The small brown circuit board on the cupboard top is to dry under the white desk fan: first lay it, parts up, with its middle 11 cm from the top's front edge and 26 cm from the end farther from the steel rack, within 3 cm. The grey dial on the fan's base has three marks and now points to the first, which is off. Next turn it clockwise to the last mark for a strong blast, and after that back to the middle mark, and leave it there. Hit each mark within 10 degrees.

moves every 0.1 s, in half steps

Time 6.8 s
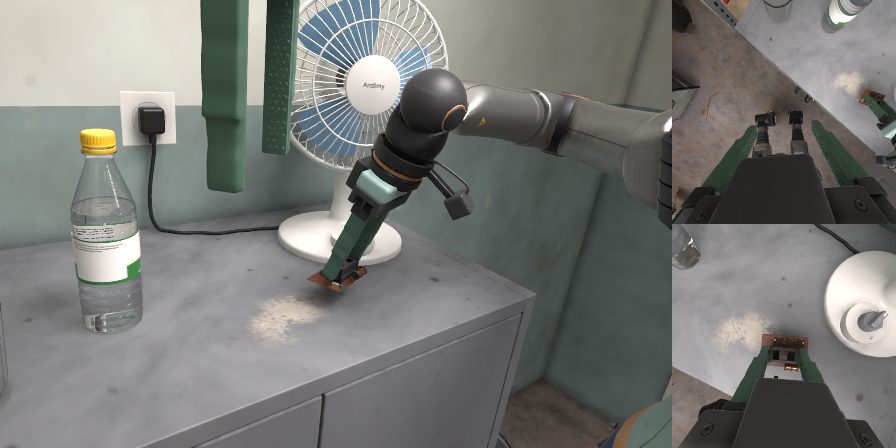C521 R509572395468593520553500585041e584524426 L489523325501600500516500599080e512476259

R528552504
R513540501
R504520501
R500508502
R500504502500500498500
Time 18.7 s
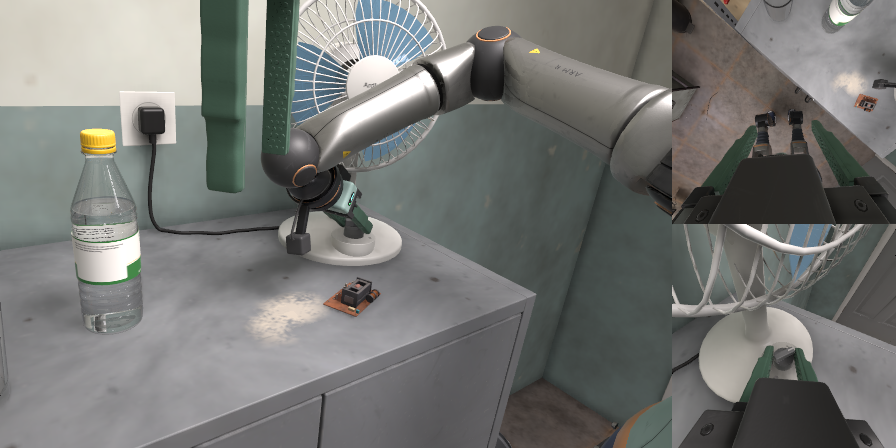C521 R514571432538559571588500453030e550507415 L489523324501600500516500599080e512476259

R497500507500466498500
R497500505500466500500
R497500505502466500500
R499500504500464500500
R497500505500464498500
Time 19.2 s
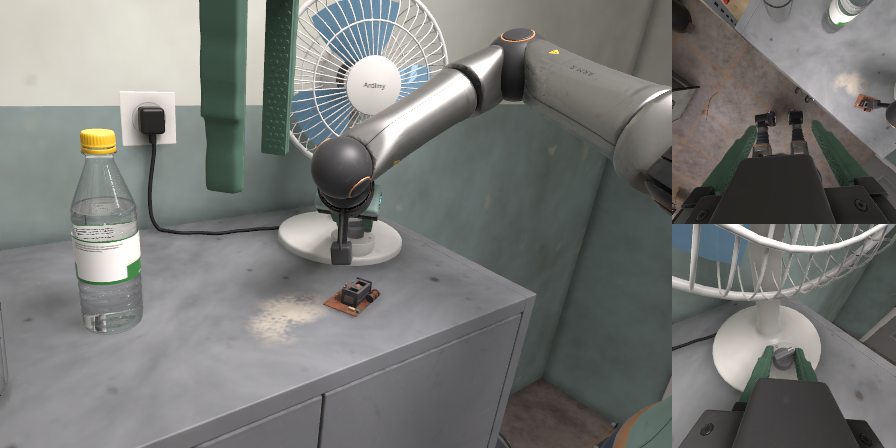C521 R514571432513559580599500484030e559507420 L488523324501600500516500599080e512476258

R497500505500466498500
R497500505500466498500
R499500504500466498500
R499500504500466498500
R499500504500470500500
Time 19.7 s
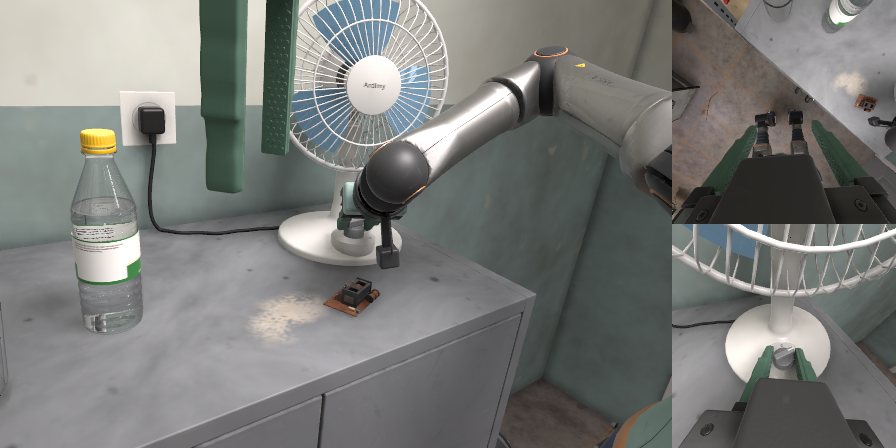C521 R513571432489559580599500513030e573511424 L488523324501600500516500599080e512476258

R499500504502482500500
hold
hold
hold
hold
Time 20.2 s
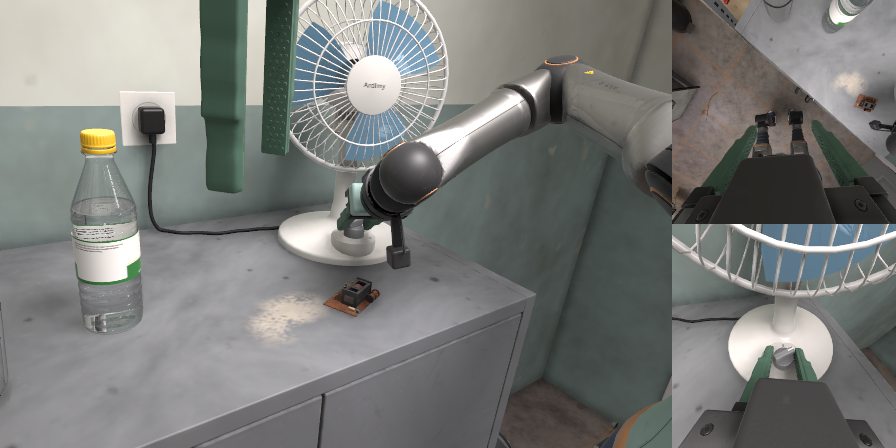C521 R513571432483559579598500521030e577513425 L489523324501600500516500599080e512476258

hold
R500500500500500500500
hold
hold
hold
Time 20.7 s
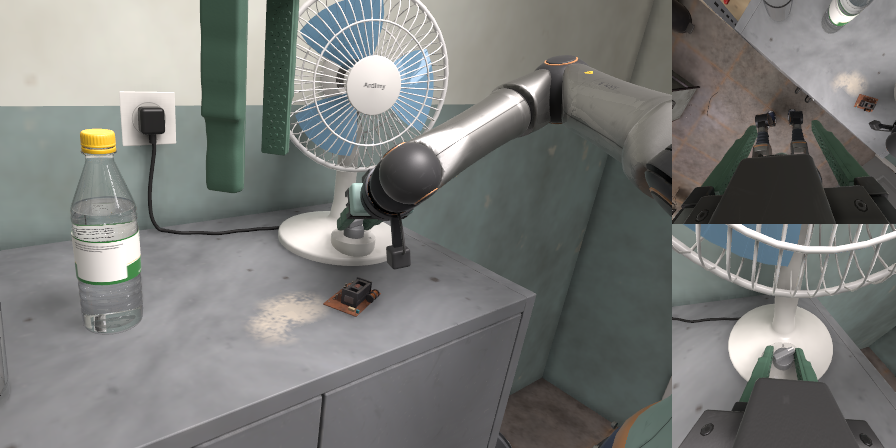C521 R513571432483559579598500521030e577513425 L488523325501600500516500599080e512476258

R500500500500500500517
hold
hold
hold
hold
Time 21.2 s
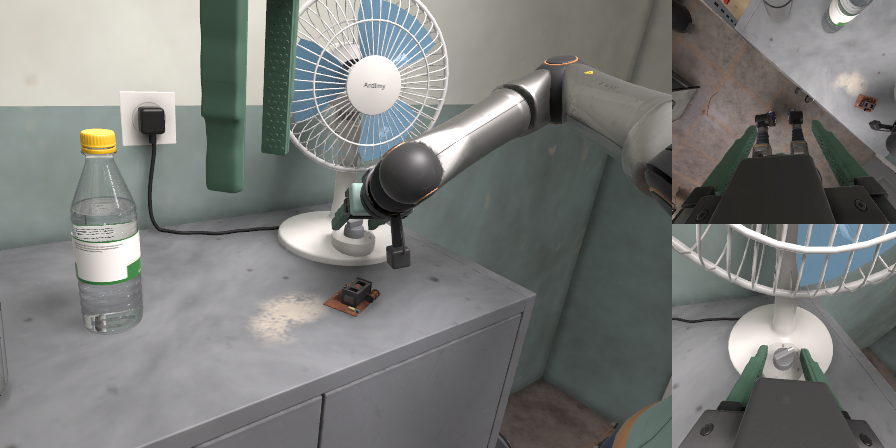C521 R513571432483559579598500521047e577513425 L488523325501600500516500599080e512476258

R502492491
R505482478e496502499
R508470463e489504498
R512464452e481496496
R510464455e476484493
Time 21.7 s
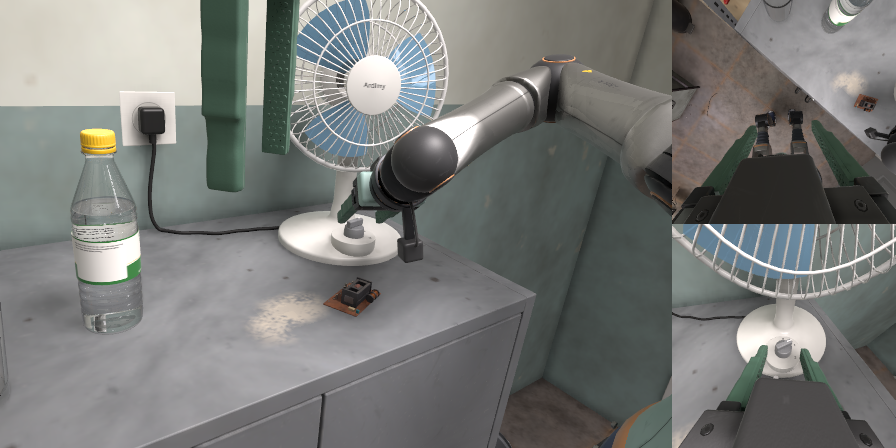C521 R515564423483559579598500521047e575513425 L489523325501600500516500599080e512476259

R508468463e478482493
R506474474e485488495
R506480480
R506490488
hold
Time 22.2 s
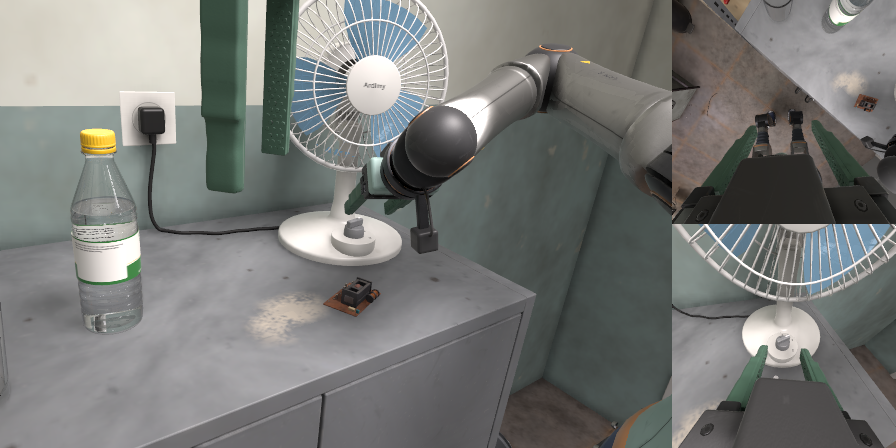C521 R517559418483558579598500521047e572510424 L488523325501600500516500599080e512475258

R500500500
hold
hold
hold
hold
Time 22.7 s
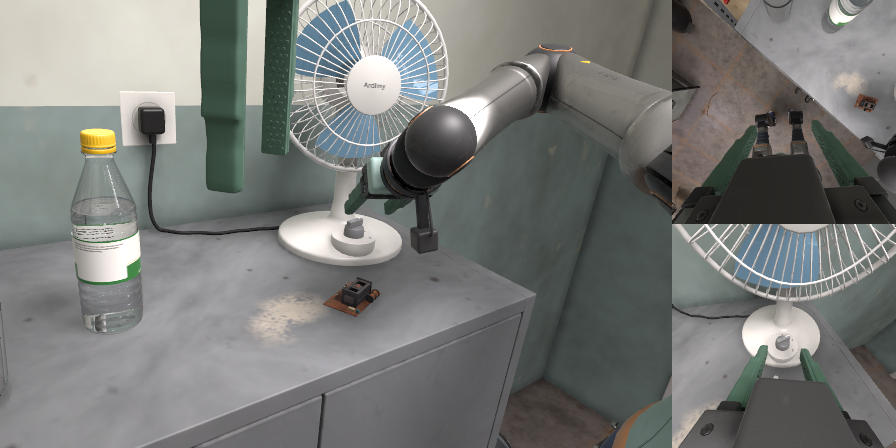C521 R517559418483559579598500521047e572510424 L488523325501600500516500599080e512475258

hold
hold
hold
hold
hold
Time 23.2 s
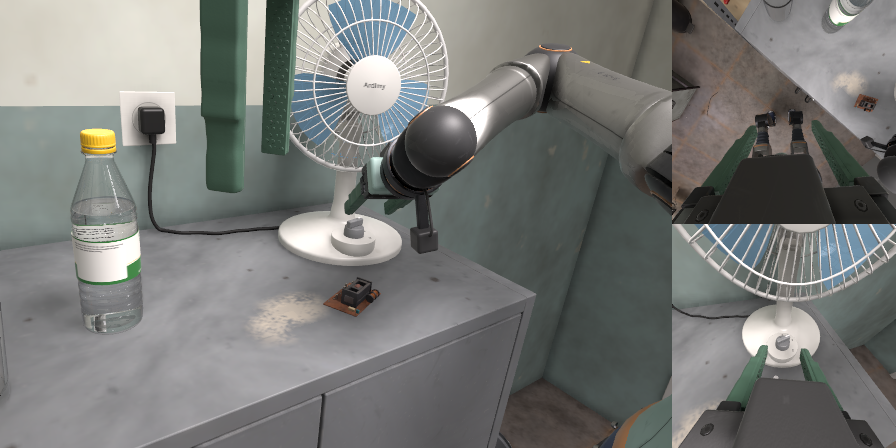C521 R517559418483559579598500521047e572510424 L488523325501600500516500599080e512475258

hold
hold
hold
hold
hold
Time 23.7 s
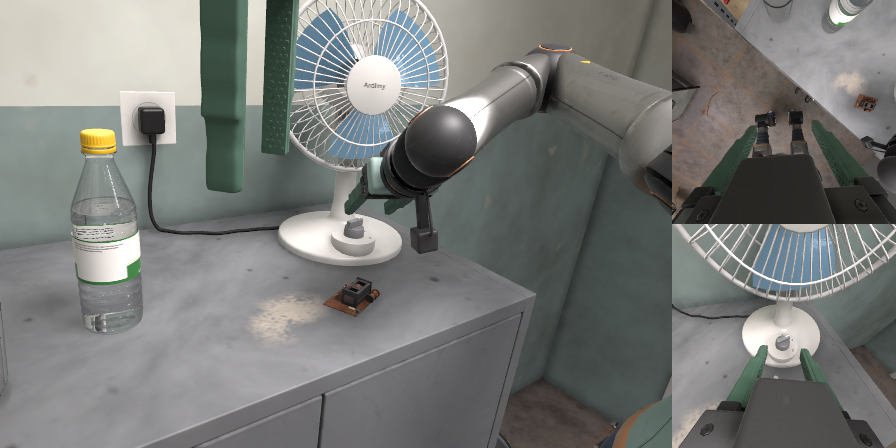C521 R517559418483559579598500521047e572510424 L488523325501600500516500599080e512475258

hold
hold
hold
hold
hold
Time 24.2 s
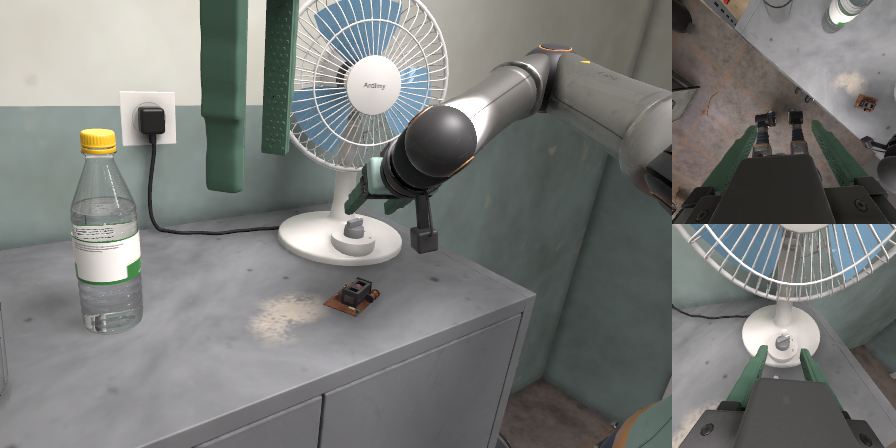C521 R517559418483559579598500521047e572510424 L488523325501600500516500599080e512475258

hold
hold
hold
hold
hold
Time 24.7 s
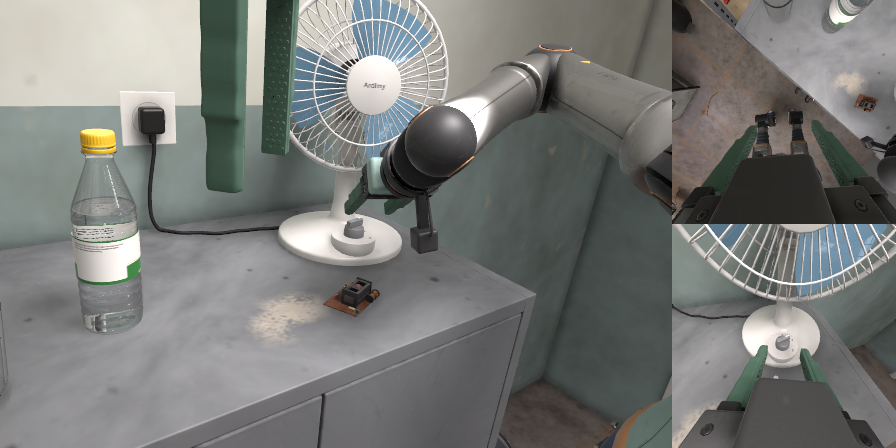C521 R517559418483559579598500521047e572510424 L488523325501600500516500599080e512475258

done
